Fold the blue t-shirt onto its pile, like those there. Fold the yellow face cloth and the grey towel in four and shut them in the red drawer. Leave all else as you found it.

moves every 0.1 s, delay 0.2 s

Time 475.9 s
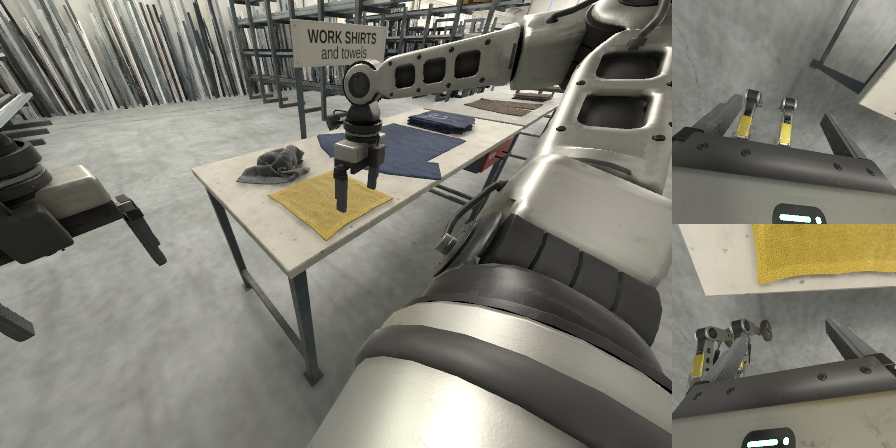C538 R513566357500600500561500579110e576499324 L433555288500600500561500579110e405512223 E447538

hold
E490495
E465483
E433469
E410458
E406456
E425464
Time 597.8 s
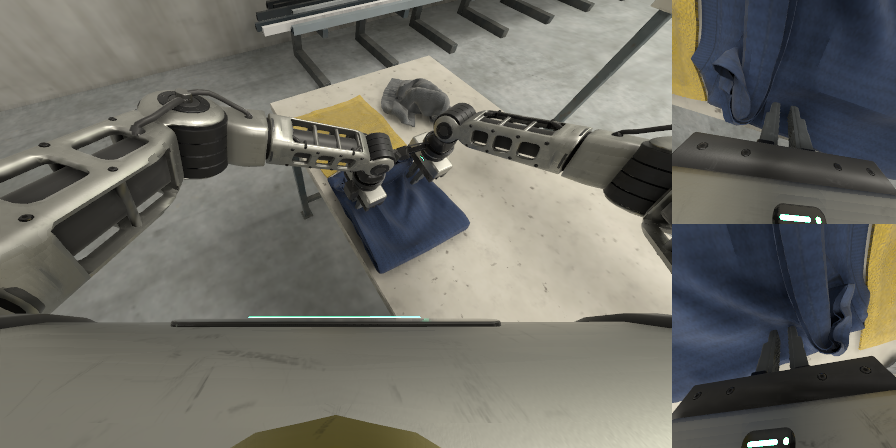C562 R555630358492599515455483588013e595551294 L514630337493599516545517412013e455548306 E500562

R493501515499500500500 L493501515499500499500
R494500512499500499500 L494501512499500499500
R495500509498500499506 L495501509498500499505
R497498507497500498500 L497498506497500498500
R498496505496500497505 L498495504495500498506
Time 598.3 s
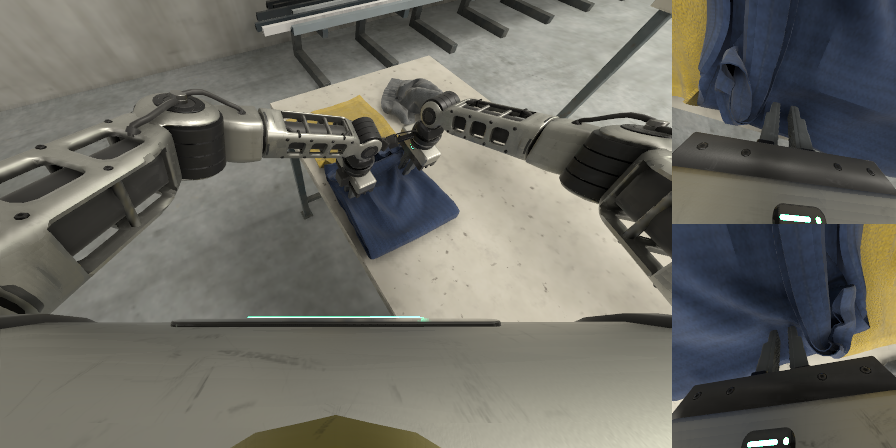C562 R551630366493599512454486588016e586552299 L510630345494599513545515412014e454549306 E500562

R498491503495500497500 L498491503495500498500
R499488502494500497506 L499488502495500497506
R500485501494500497500 L500485502495500497500
R500485500495500497500 L500485501494500497500
R500490500 L500490500
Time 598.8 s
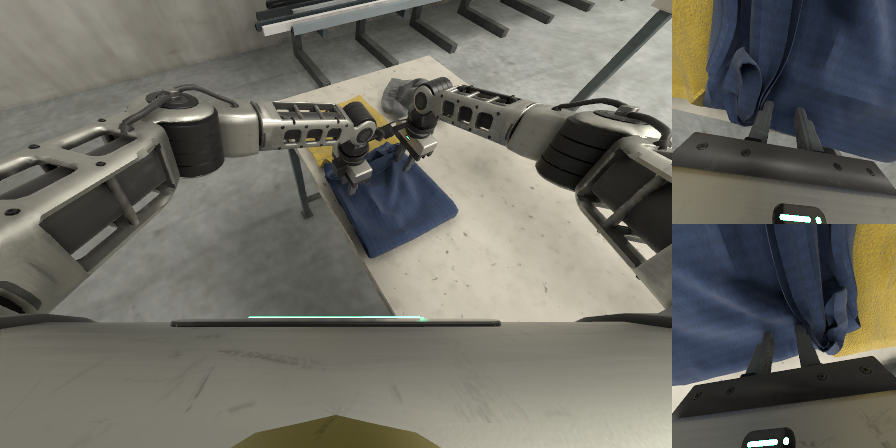C562 R550626368498600503454496589030e578549303 L509626346498600505546505411030e453547306 E500562

hold
hold
R500500500
hold
hold
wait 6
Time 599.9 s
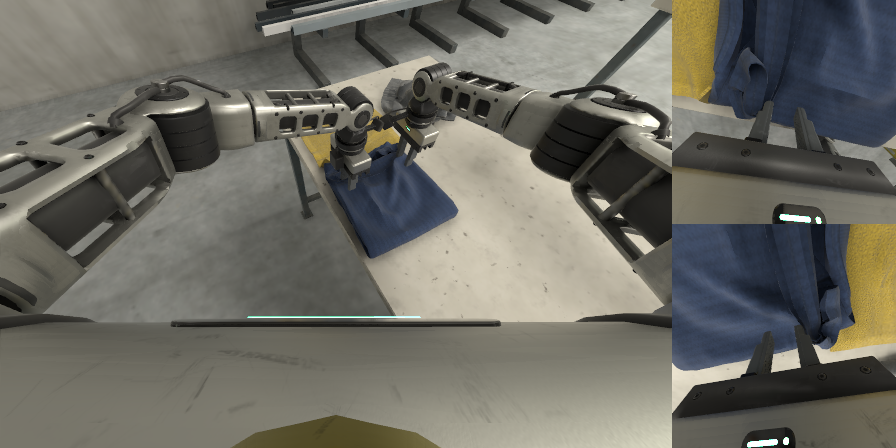C562 R550622368500600500454500589030e577548304 L509622346500600501546500411030e452546307 E500562

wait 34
R504501492499500500496 L505500493500500500496e502497501
R507501484499500500492 L510501486500500500491
R509501480 L513501483
R508501482500500500495 L512502484500500501496
R507502485e519497492 L510502486
R506502487500500500496 L508503487499500500496
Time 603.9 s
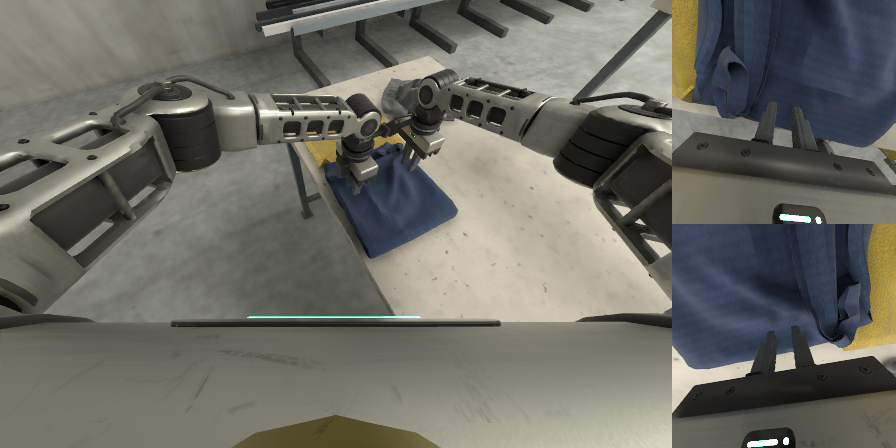C562 R553623361500600500454500589017e587548300 L514623340500600501546501411017e453546307 E500562

R505502489 L506503489
R504503490 L505504491
R504506492 L505505492
R503507493 L504507493
R503510494 L503509494
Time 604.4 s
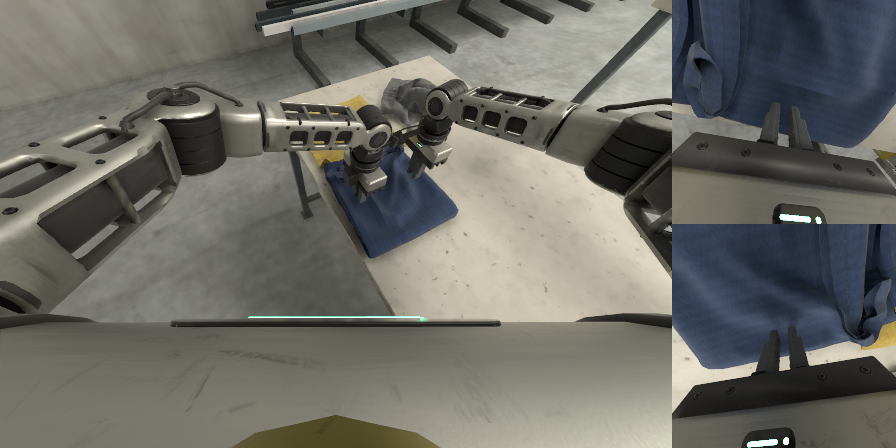C562 R556625355500600500454500589013e593548297 L517625335500600500546500411013e455548306 E500562

R502511496 L502511496
R501507498 L501507498
hold
L500500500
R500500500
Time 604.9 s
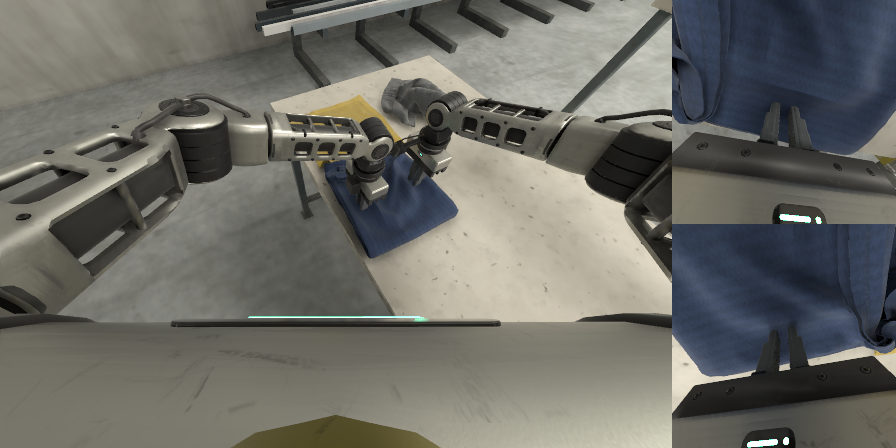C562 R557628353500600500454500589013e594550296 L518628333500600500546500411013e456550305 E500562

hold
R500501500 L500501500
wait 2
R500501500
L500501500
hold
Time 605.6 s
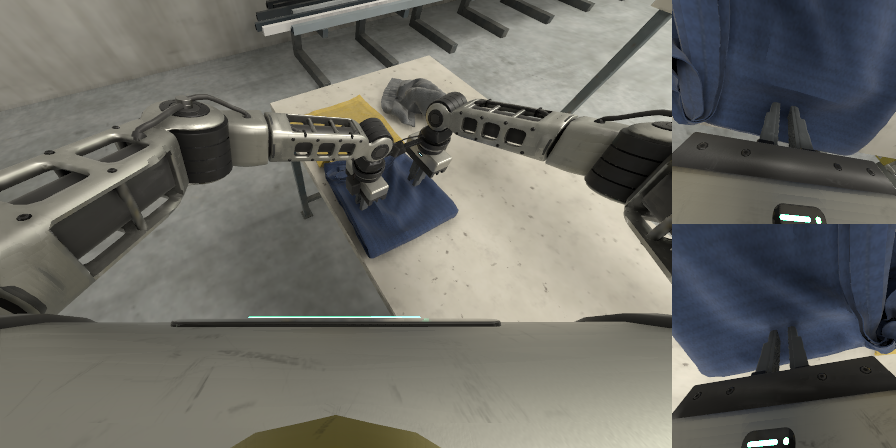C562 R557629353500600500454500589013e593550296 L518629333500600500546500411013e456550305 E500562

L500501500
R500501500 L500501500
hold
L500501500
hold
R501501499 L500501499
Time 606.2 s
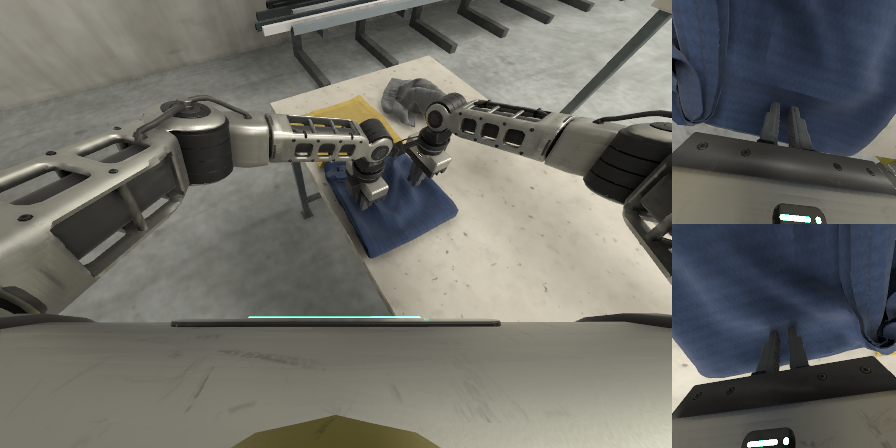C562 R557629353500600500454500589013e593550296 L518629333500600500546500411013e456550305 E500562

R501502498 L501501498
R501501498 L501501498
R501501498 L502500497
R502501497 L502500497
R502501496 L502501496
R503501495 L503501495
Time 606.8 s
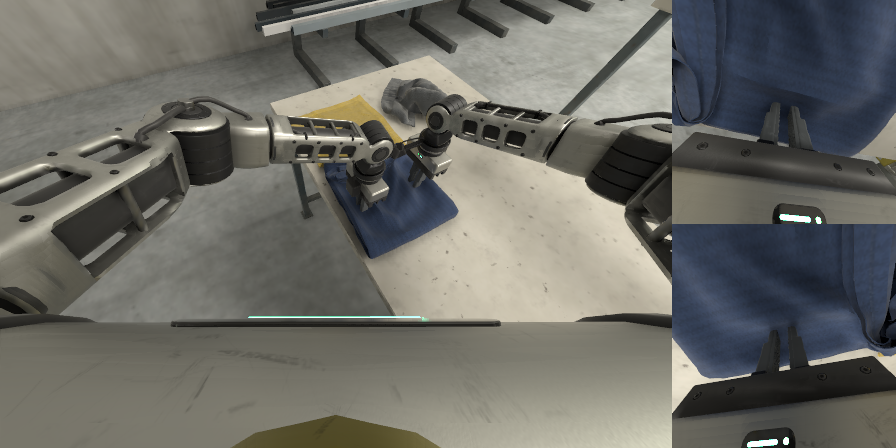C562 R557630352500600500454500589013e594550295 L519629332500600500546500411013e456550305 E500562

R504501495 L503501495
R504501494 L503500494
R503501494 L504501494
R504501493 L504501493
R504500492 L505501493
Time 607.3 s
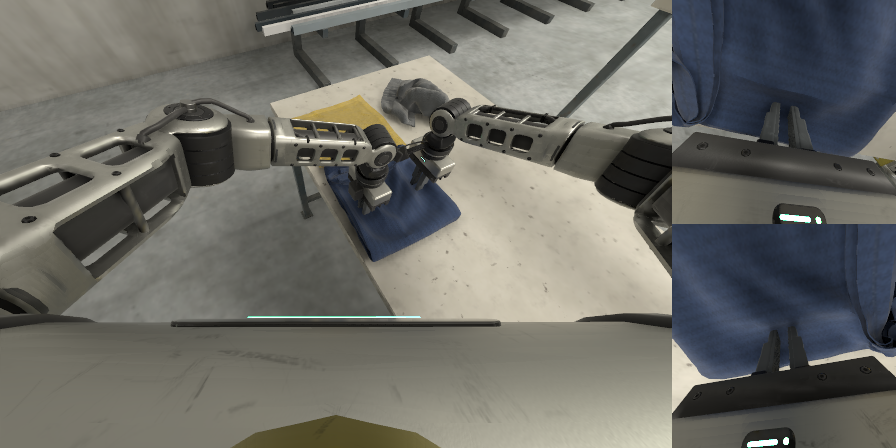C562 R559630349500600500454500589013e597550293 L520630329500600500546500411013e457551304 E500562

R505501492 L505501492
R505501492 L505501491
R505501491 L505501491
R505501490 L506501490
R506501490 L506501490
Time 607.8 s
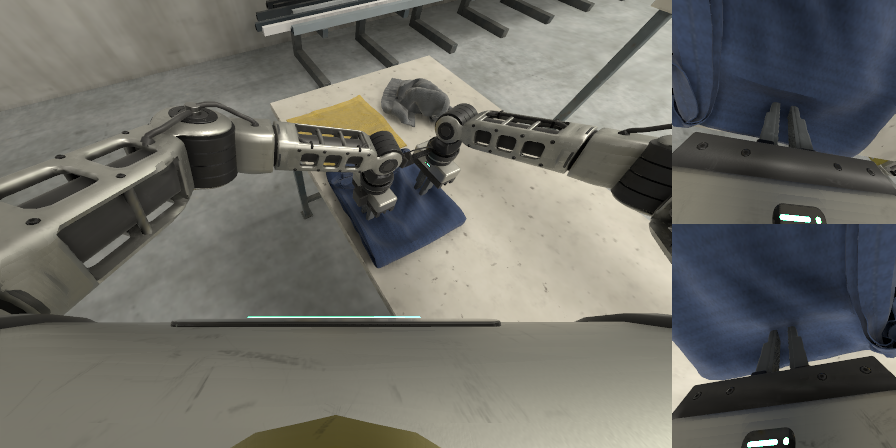C562 R561630345500600500454500589013e601550290 L522630325500600500546500411013e458552304 E500562

R507501489 L506501490
R507502489 L507501489
R507502488 L507501488
R507501488 L507501487
R507501487 L507501487
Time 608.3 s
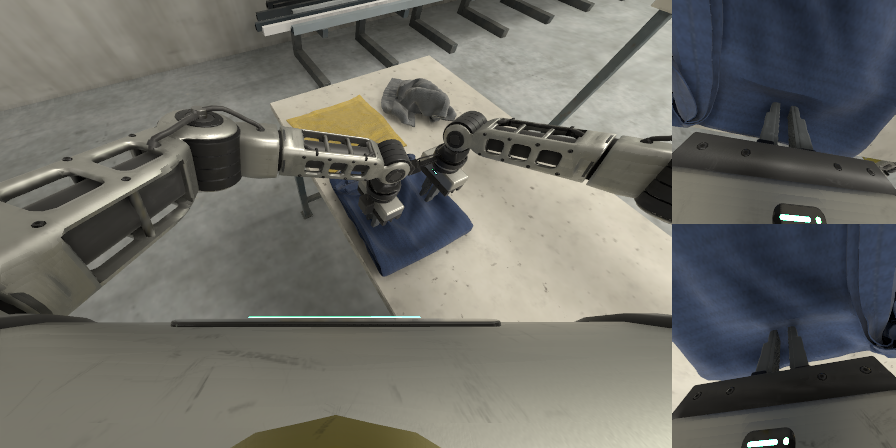C562 R565631340500600500454500589013e606549286 L526630320500600500546500411013e460552303 E500562

R508501487 L508501487
R508501486 L508501487
R508501486 L508501486
R508501486 L508501485
R509501485 L509501485
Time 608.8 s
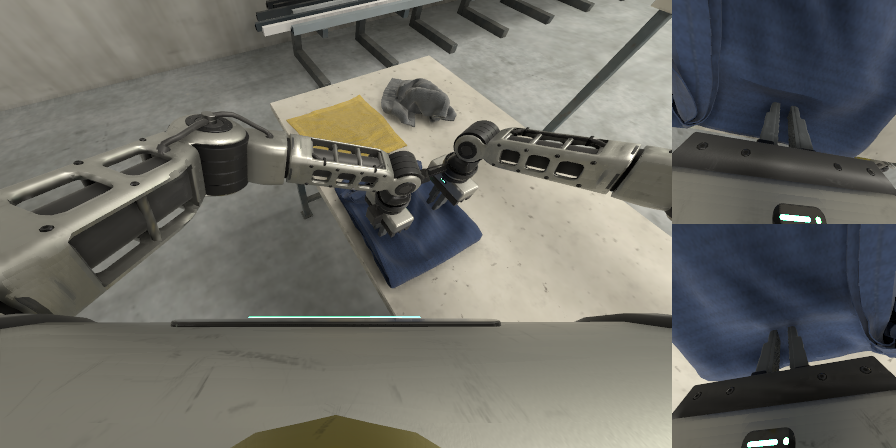C562 R569631333500600500454500589013e612548281 L530630313500600500546500411013e462553302 E500562

R509501485 L509501485
R510502484 L509501485
R510502484 L510501484
R509501483 L510501483
R509501483 L510501483
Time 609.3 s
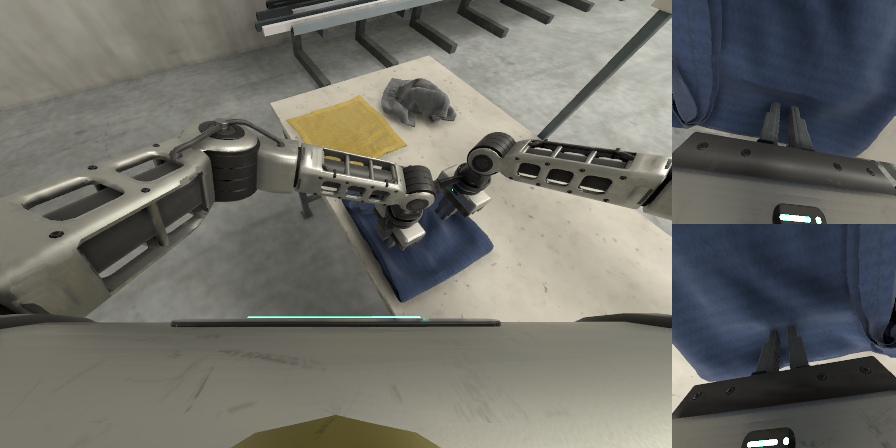C562 R573631325500600500454500589013e617546274 L534630305500600500546500411013e466555301 E500562

R510501483 L510501483
R511501483 L510501483
R510502483 L510501483
R506502489 L507501489
R502501496 L503501496
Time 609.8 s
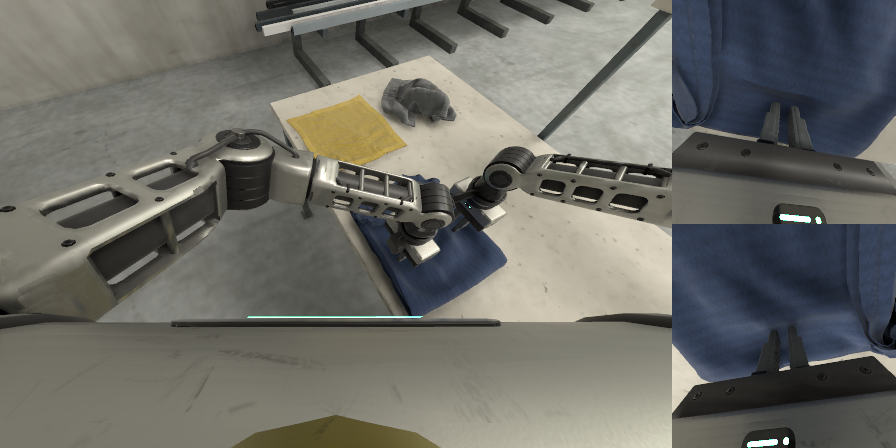C562 R578631316500600500454500589013e622544267 L540631296500600500546500411013e471556298 E500562

hold
hold
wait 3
R500497501 L499497502
R499493502501500500497 L498493503501500501497
R498492504501501501496 L497493505502500501496
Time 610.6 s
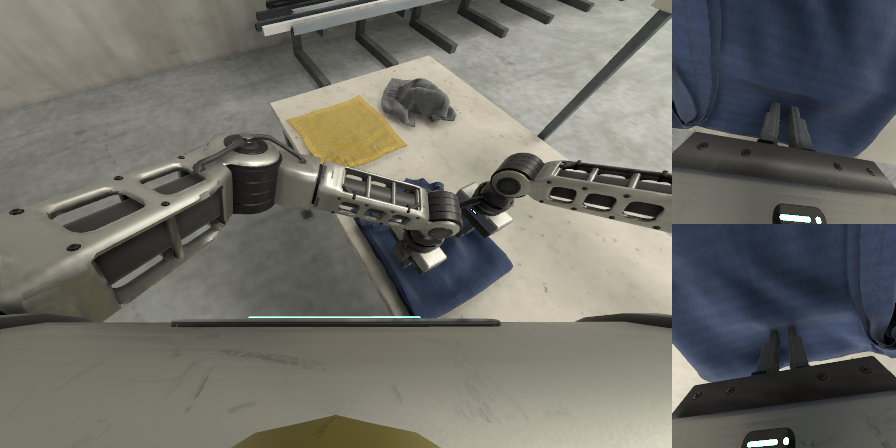C562 R579631314500600500454500589013e622543266 L541630294500600500546500411013e471556298 E500562

R497493506501501501500 L497494506
R496496509501500500500 L495497508
R494499510501500500500 L494499509501500500497
R493500513501500501500 L493500511
R492500515501500501500 L492500513501500501507
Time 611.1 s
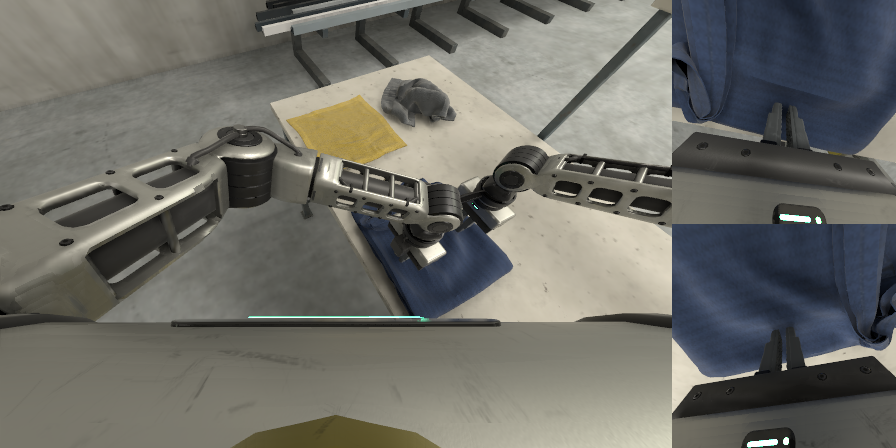C562 R578628317499600501455498589007e622543267 L539628297499600502546502411001e469554300 E500562

R491500516501500500497 L492500514501500501500
R490501516502500500500 L492500514501500501500
R491500516502500501506 L492501513
R493500514 L493501512501500500500
R495501511 L495501509501500500500
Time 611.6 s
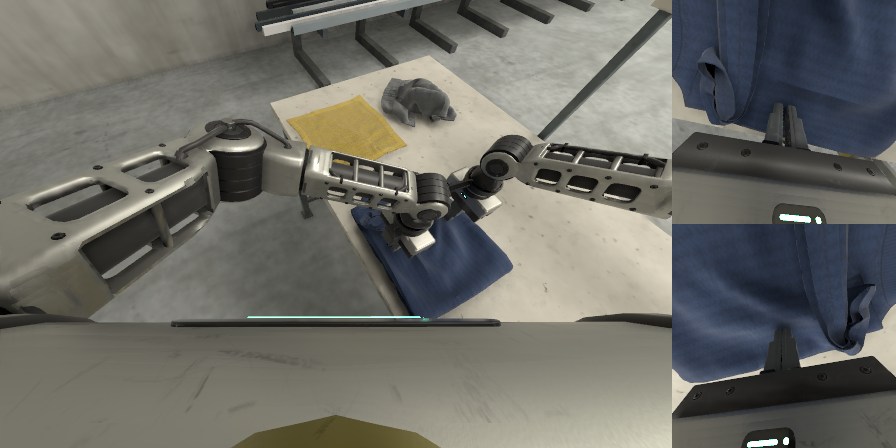C562 R573628324498600504455496589000e618545273 L535628303498600504546504411006e466554301 E500562

R496502509 L496502508501500500504
R496502507 L496503507500500500504
R496503506 L496503506500500500497
R497504505 L497504504
R498504505 L498504503
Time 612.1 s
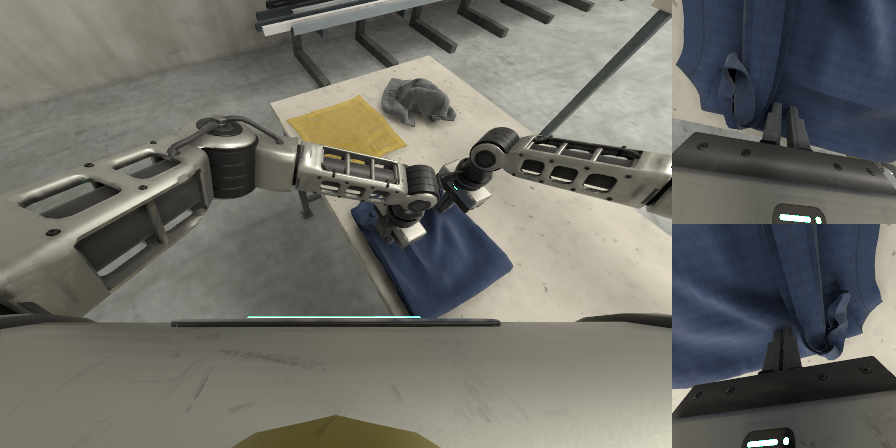C562 R571629330498600504455495589002e615547276 L532629308498600504545505411002e464554302 E500562

R499503503 L499503502
L500501501
hold
hold
hold
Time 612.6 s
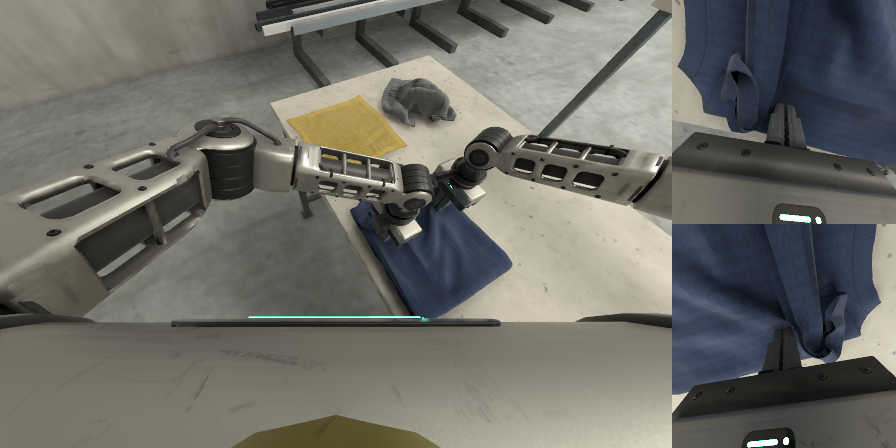C562 R570630331498600504455495589002e614548278 L531630309498600505546505411003e464554302 E500562

hold
R500502500 L500501500
hold
R500503501
R500503501 L500501501
hold
L500501500
hold
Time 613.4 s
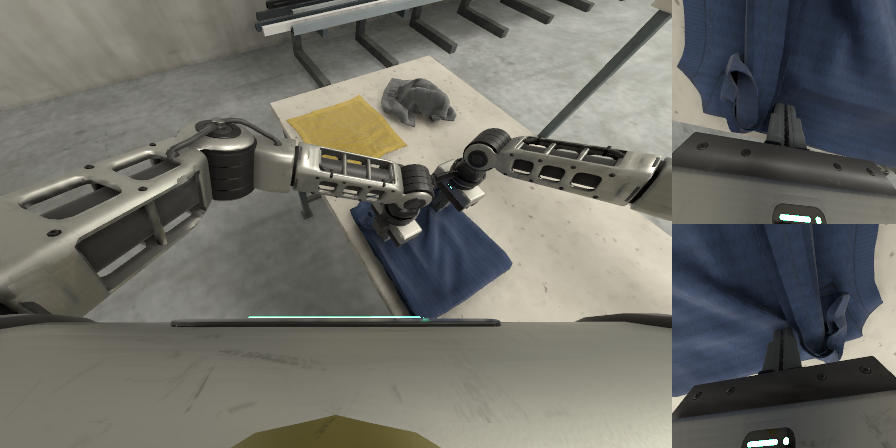C562 R570631331498600504455495589002e614548278 L531630310498600505546505411003e464554302 E500562

R499501501500500500512 L499501501500500500511
R498501503 L498501504
R497501505500500500513 L498501505500500500505
R498501505 L498501505
R499502504500500500506 L498501504500500501506
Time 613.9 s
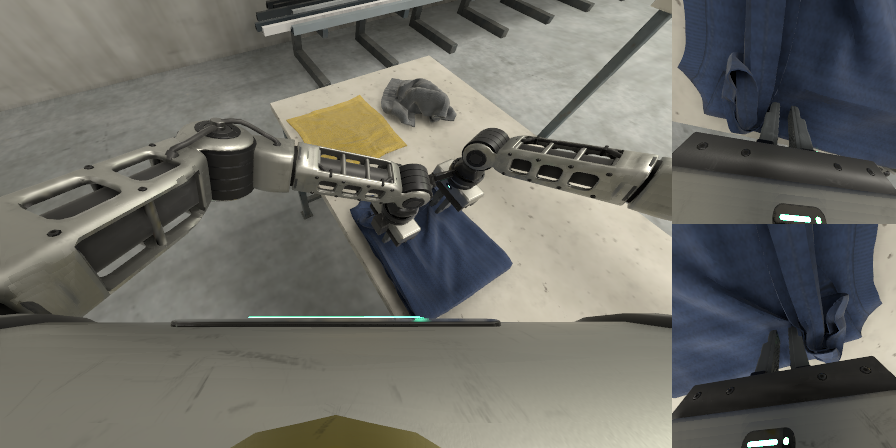C562 R569631332498600504455495589019e613549279 L531630311498600505545505411019e463554302 E500562

R499502503 L498501503
R499502503500500500506 L499501503500500500506
R498501504 L498501503
R498501503500500500506 L498502503500500500505
R498502504 L498501504
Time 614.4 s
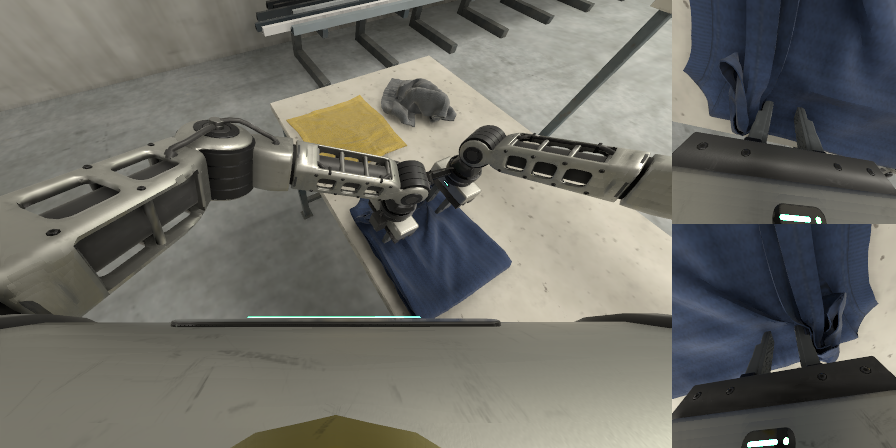C562 R568631334498600504455496589030e612549280 L530631312498600505545505411031e463554302 E500562

R499502503500500500506 L498501503500500500506
R499501503 L498501504
R499501503500500500506 L499502503500500500506
R498501504 L498502504
R498501503500500500505 L498501503500500500506
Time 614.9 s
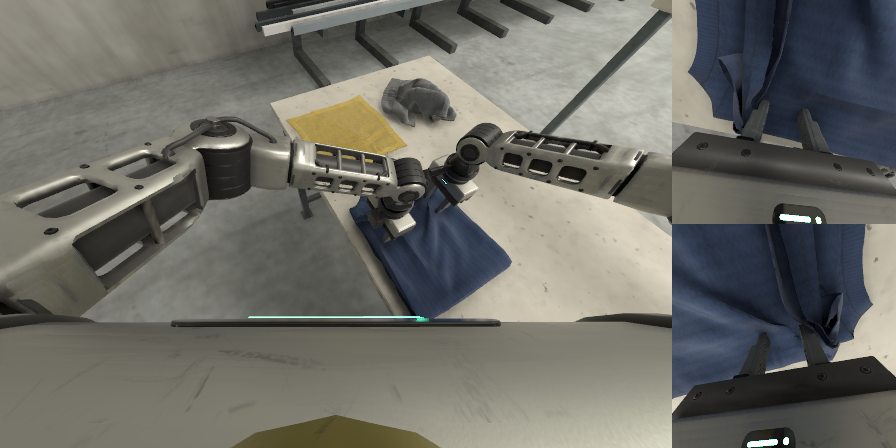C562 R568631336498600504455496589048e611549281 L529631314498600504545505411048e462554302 E500562

R498501503 L498501504
R499502503501500500506 L498501503500500501505
R499502504 L498501503
R499502503500500501506 L499502503500500500506
R498501503 L499501504
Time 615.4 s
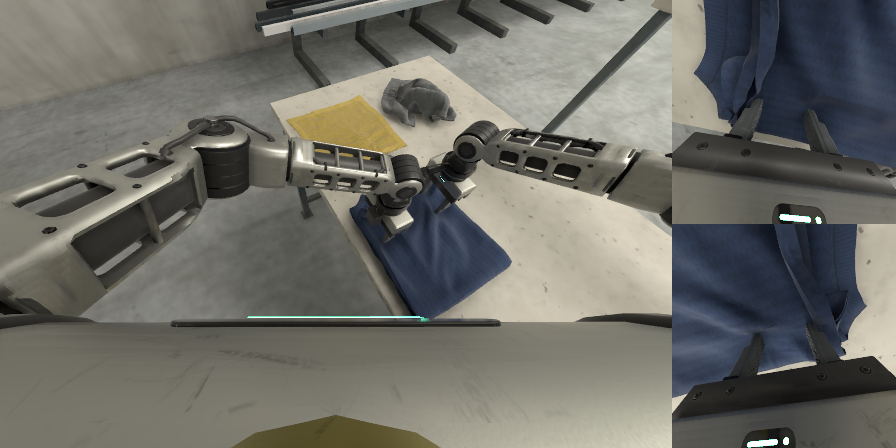C562 R567631337498600505454495589059e610550282 L528631315498600504545505411059e462554302 E500562

R498501503500500500505 L498501503501499500506
R498501504 L498501504
R499501503500500500506 L498501503500500501506
R499501503 L498501504
R499502503500500500506 L499502503500500500505
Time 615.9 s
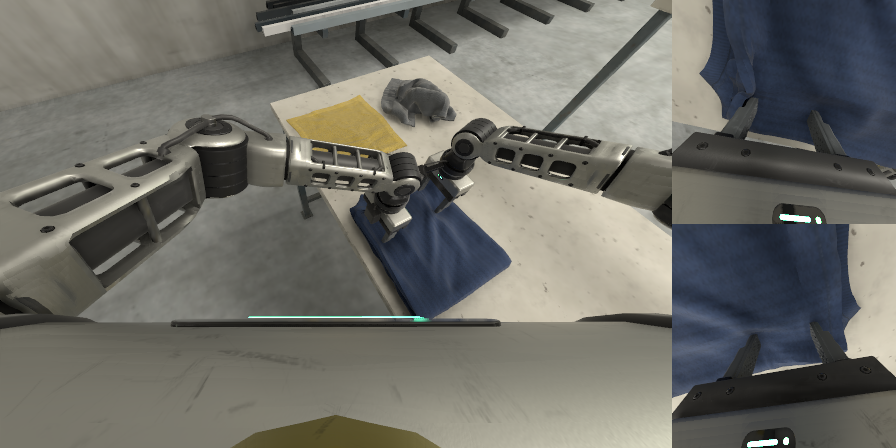C562 R566631339498600504454495589075e608550283 L528630317498600505546505411076e461554303 E500562

R498501504 L498501503
R498501504500500500506 L498501503500500500506
R499501504 L498501504
R499502503501500501506 L499502504501500501506
R498502503 L498502504
